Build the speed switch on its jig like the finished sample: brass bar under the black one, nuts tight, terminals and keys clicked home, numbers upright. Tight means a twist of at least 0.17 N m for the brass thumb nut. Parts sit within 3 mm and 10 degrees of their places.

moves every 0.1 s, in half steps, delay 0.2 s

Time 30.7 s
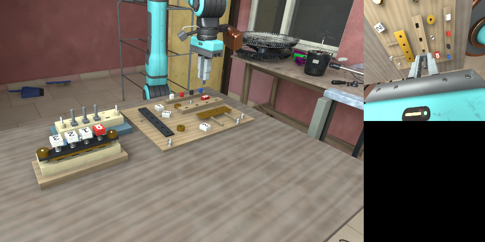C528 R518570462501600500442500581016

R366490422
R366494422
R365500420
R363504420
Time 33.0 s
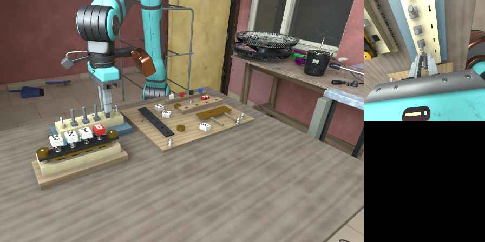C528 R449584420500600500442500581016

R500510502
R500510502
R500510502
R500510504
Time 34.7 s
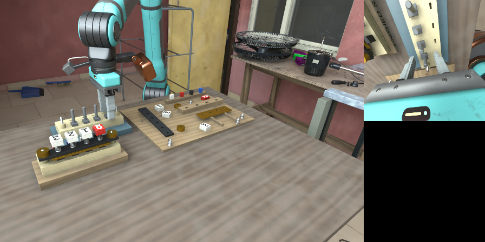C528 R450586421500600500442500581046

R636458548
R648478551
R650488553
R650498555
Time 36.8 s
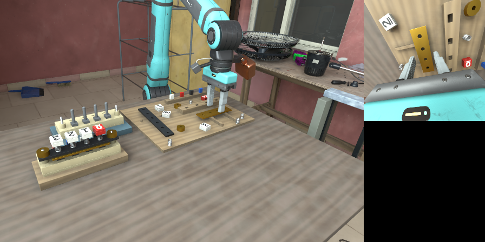C528 R532591449500600500442500581046

R498522502
hold
hold
R500498502
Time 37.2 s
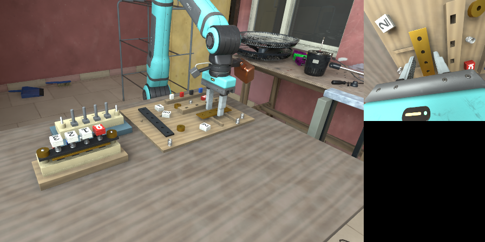C528 R531595449500600500442500581046

hold
hold
R500498502500500500460
R500496502500500500460
R500496502498500500464
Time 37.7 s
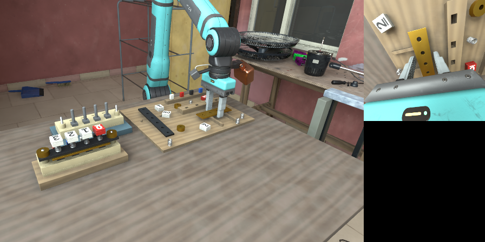C528 R531596449500600500442500581044

hold
hold
hold
R488478498
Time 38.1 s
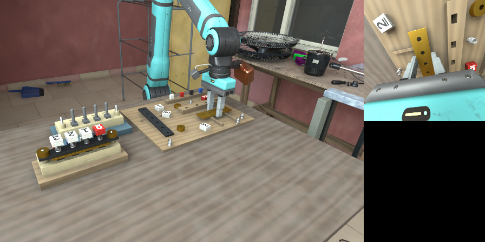C528 R531596449500600500442500581035

R474458493
R443438482
R415430471
R387430459500500500500
R373434454
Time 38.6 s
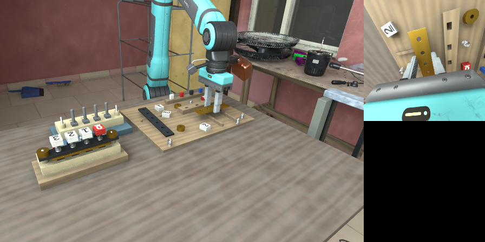C528 R527591447500600500442500581035

R364442450
R360448450
R358452450
R356456448
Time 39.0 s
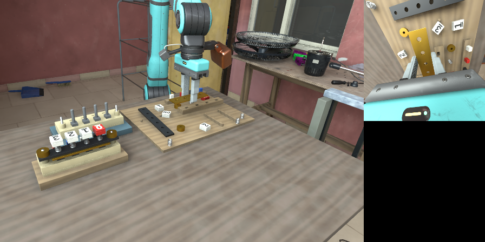C528 R506579439501600500442501581035

R356460448
R354466448
R354472448
R354478448
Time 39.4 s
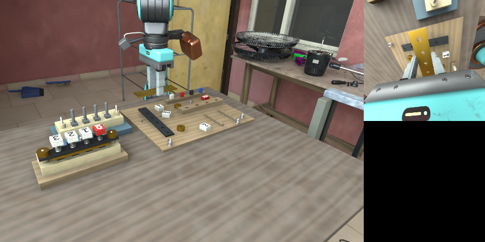C528 R481571429501600500442501581035

R358488448
R369500454
R397522463
R429538476
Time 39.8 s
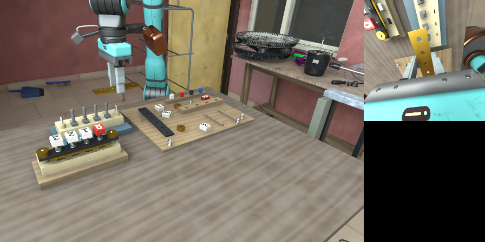C528 R455567420501600500442501581035

R464548487
R486542496
R496526502
hold
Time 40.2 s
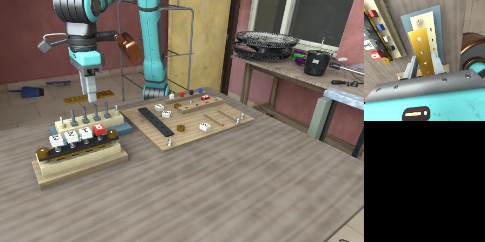C528 R440573414500600500442500581035

hold
R500496502
hold
hold
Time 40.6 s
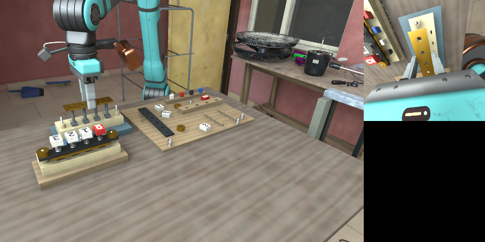C528 R440577414500600500442500581035

R500498502
R500500502
R500504502
R500508502
R500510502
R500510502
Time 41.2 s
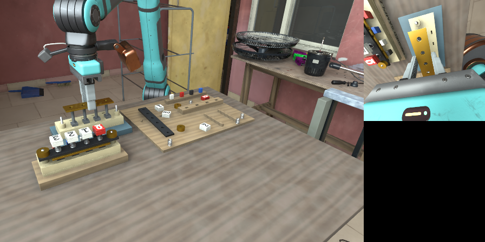C528 R440578414500600500442500581035

R500510502
R500510504
R500510504
R500510504
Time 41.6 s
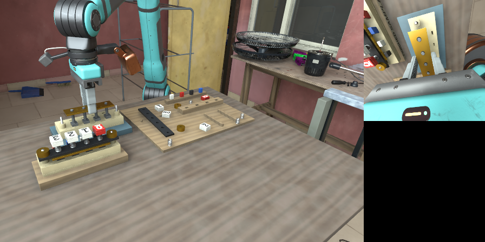C528 R440581414500600500442500581035

R500508502
R500510502
R500510502
R500510502
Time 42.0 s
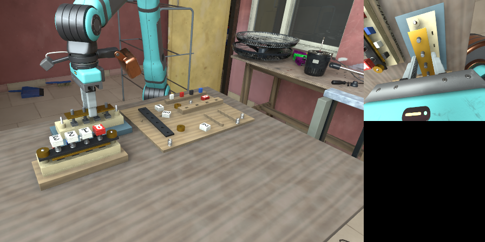C528 R440583414500600500442500581035

R500510502
R500510502
R500510504
R500508502
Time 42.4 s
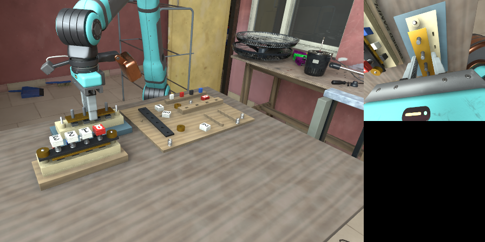C528 R440586414500600500442500581035

R500506502
hold
hold
hold
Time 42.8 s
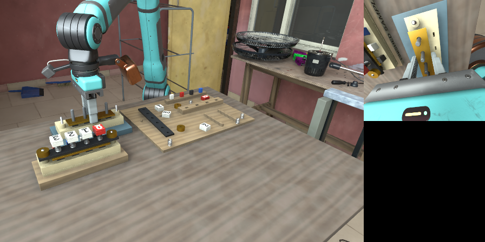C528 R440588414500600500442500581035

R498498502500500500510
R498498502500500500506
hold
hold
R500492504
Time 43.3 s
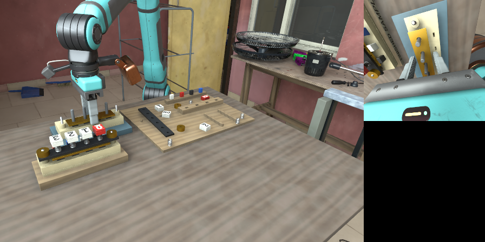C528 R440588414500600500442500581041

R500474504
R504450504502504500500
R518426509502518502500
R539420517502540502500
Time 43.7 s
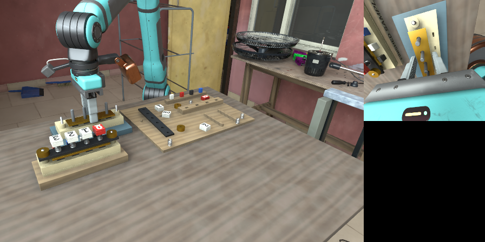C528 R440586414500600500442500581041

R567438526502568502500
R587466533502590502500
R599496537500602504500
R603510539500606504500
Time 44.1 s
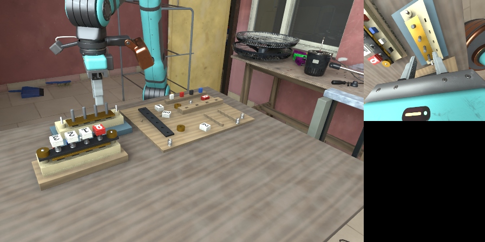C528 R448574417499600502467498594041

R603524539500606504500
R601532539500606504500
R595540537498600504500
R585546533498590504500
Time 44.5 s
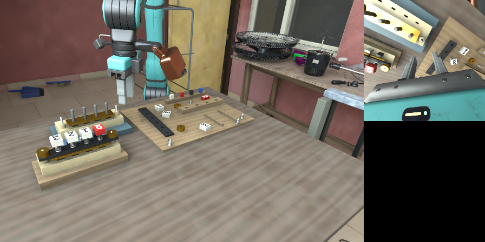C528 R466576423498600503532498595041

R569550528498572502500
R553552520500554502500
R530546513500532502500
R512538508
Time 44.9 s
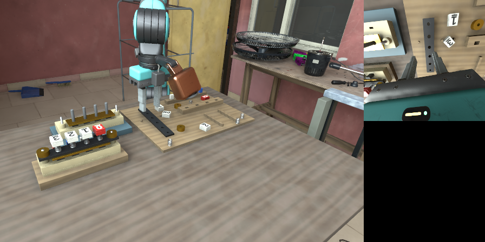C528 R481585429497600504576500565041

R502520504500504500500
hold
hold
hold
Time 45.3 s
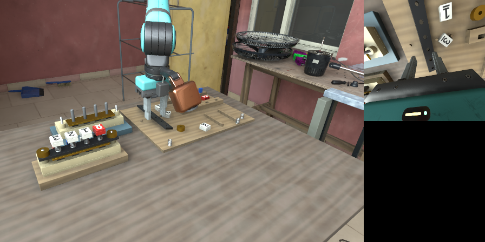C528 R483592430496600505582500557041

R496494516498498498500
R493490532496498498500
R489488548494496496500
R488488552494496496500
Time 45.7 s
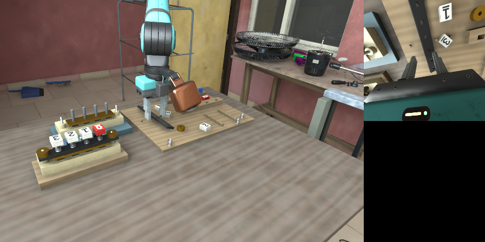C528 R483592431497600505582500558041

R489494544494496496500
R491496534494498496500
R495496520
hold
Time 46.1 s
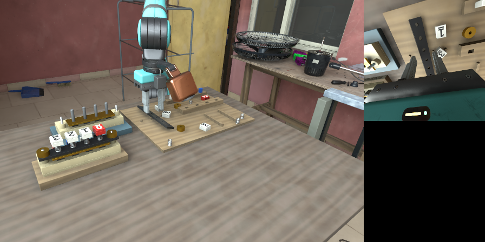C528 R481590439499600501580500559041

hold
hold
R496504508494498508496
R490512512488496514500
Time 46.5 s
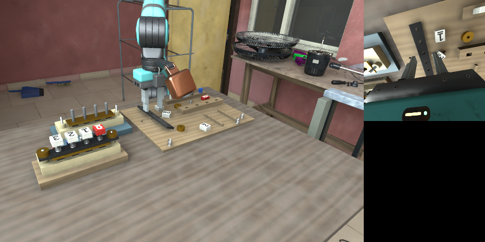C528 R481590440500600500580500560041

R488518516485496520500
R488518512485498518500
R492518506488498514500
R496516504
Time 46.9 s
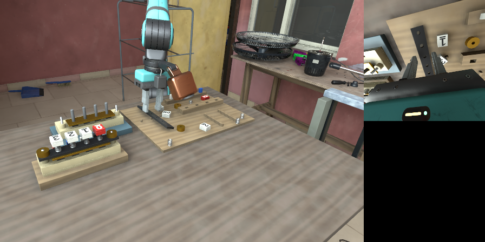C528 R479593442492599493579511561037

R498512502
hold
R500502502
hold
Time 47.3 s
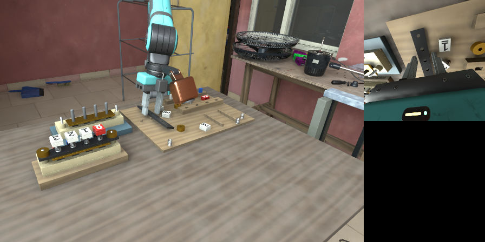C528 R479596442487599489578517561037

hold
R500496502500500500463
hold
hold
hold
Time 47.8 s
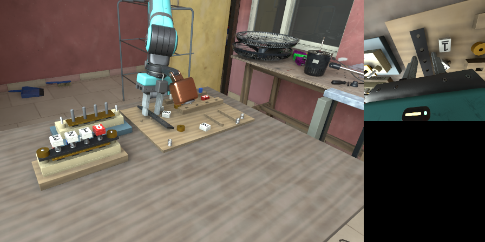C528 R479596442487599490578517561028

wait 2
R498476504504502500500
R496452502508498500500
R480424491514482502500
R461410475516462502500
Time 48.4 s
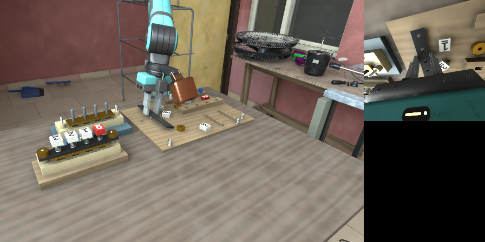C528 R478594442487599491578516561027

R433406454520436501500
R414412439522416501500
R400424429524402501500
R394434425526398499500
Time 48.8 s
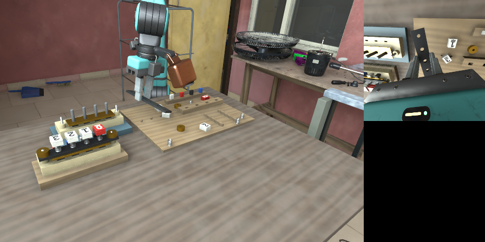C528 R471579437488599498559509581027

R392446423526394499500
R392460421526394497500
R398478427524400495500
R408496435524410493500
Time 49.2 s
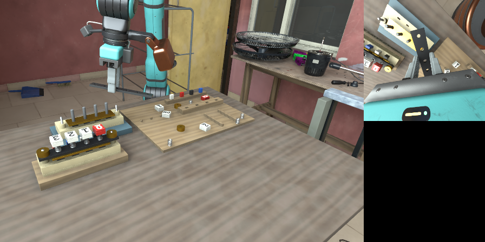C528 R452568423488599505498494600027

R430522452520432493500
R453544469518454495500
R478550489514478500500
R492542498512492500500
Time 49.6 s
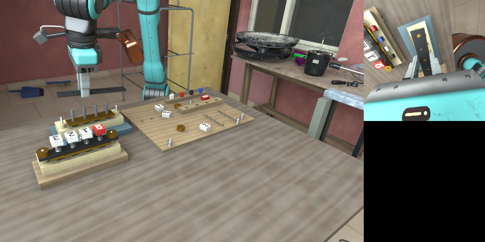C528 R437569412488598513448483584027

R498522504
R500508504
hold
hold
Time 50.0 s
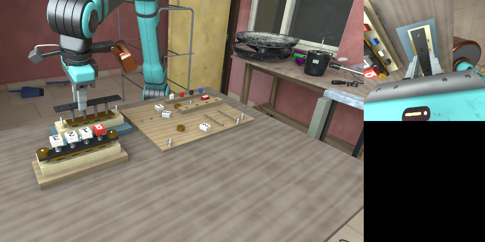C528 R435576411487597518443478579027

R500498502
R500500502
R500502502
R500506502500498500500
R500508502
R500510502
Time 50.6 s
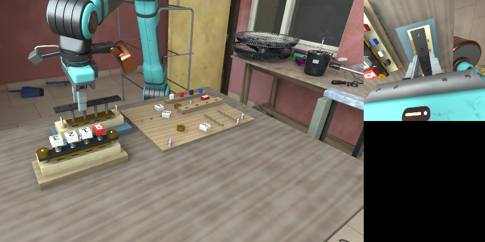C528 R435576411487597518443478579027

R500510502
R498510502
R498510502
R500510504
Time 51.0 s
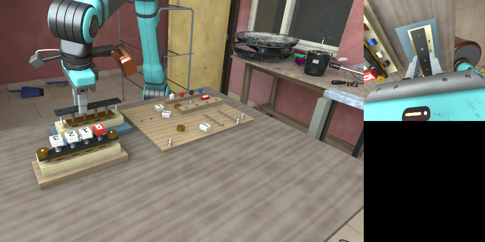C528 R435579411487597518443477579027

R500510504
R500510504
R500510502
R500512502
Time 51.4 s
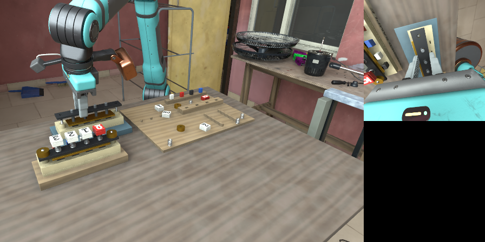C528 R435581411487597518443477579027

R500512502
R500510502
R500506502
hold
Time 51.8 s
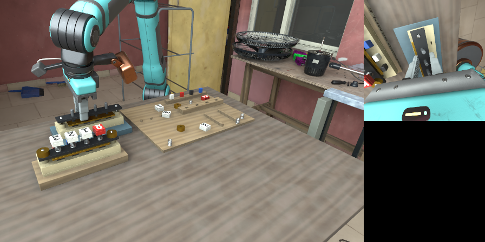C528 R435584411487597518443477579027

hold
hold
R498496504500500500510
hold
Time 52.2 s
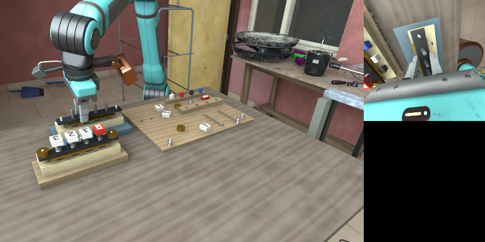C528 R435585411487597518443478579027

hold
R500498502
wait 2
R500478502498500498500
R504456502496500496500
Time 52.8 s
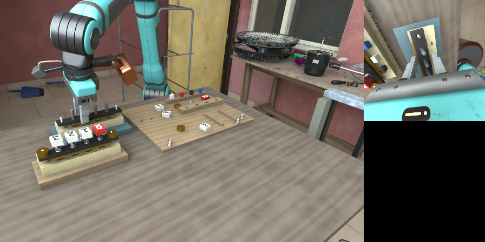C528 R435585411487597518443477579037

R522430505494500496500
R548426509492500496500
R589440515492500496500
R619462520494500494500
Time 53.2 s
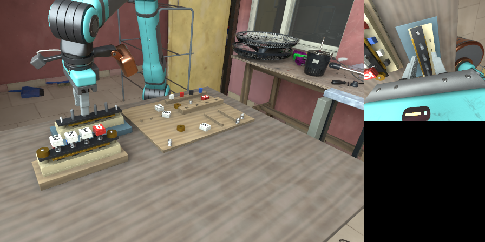C528 R437577411489598516442480579037

R639486526494500494500
R641500526494500494500
R641510528492500494500
R641518526494500494500
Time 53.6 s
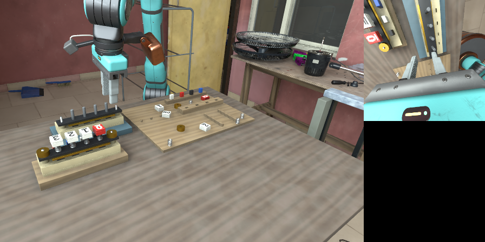C528 R458571414491599512442485580037

R641528526494500494500
R637538524494500494500
R625546522492500494500
R607552519492500494500
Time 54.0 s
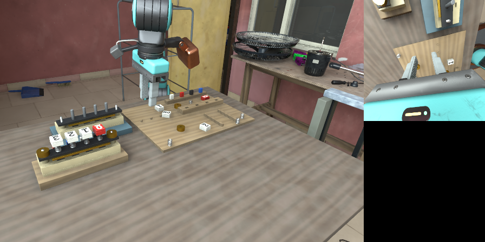C528 R483575418494599508442490581037

R581558516492500492500
R556560510494500492500
R530552507494500492500
R514540502494500494500
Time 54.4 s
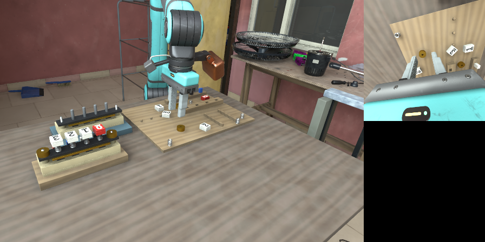C528 R501585421497600503442496581037

R504522502
R500508502
hold
hold
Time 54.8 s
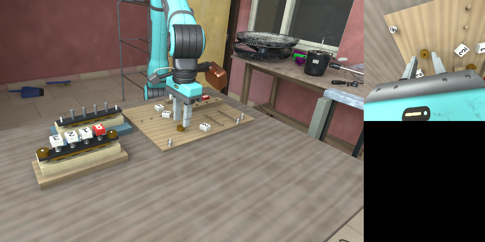C528 R504592422500600500442500581037

R500508504
R500520504
R500526504
R500522502
R500512502
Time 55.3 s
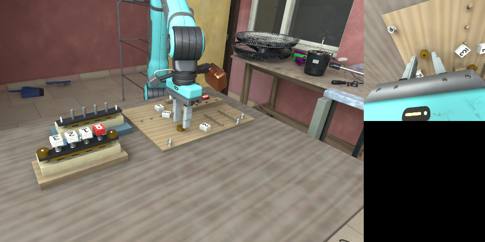C528 R504594422500600500442500581037

hold
hold
hold
R498496502500500500483
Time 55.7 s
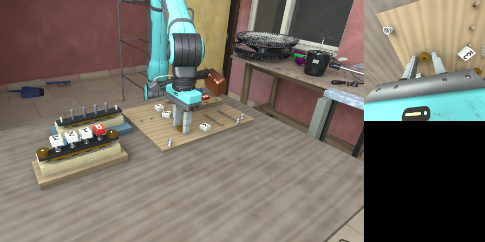C528 R504597422500600500442500581037

hold
hold
R500498504
hold
